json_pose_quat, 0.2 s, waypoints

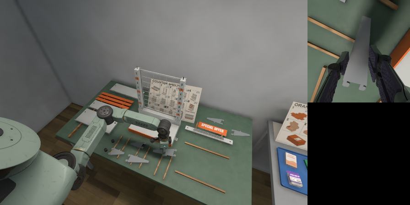R 632 -319 821, -5 -2 -100, 89 45 -6, 38. Base. Camera 140 -499 1796, 64 31 -70, 41 -91 -2
{"arm": {"position": [0.632, -0.319, 0.821], "rotation": [0.015, -0.525, -0.850, 0.023], "gripper": 0.038}, "base": [0.000, 0.000, 0.000]}

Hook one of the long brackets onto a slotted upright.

{"arm": {"position": [0.629, -0.333, 0.835], "rotation": [0.068, -0.485, -0.868, 0.089], "gripper": 0.027}}
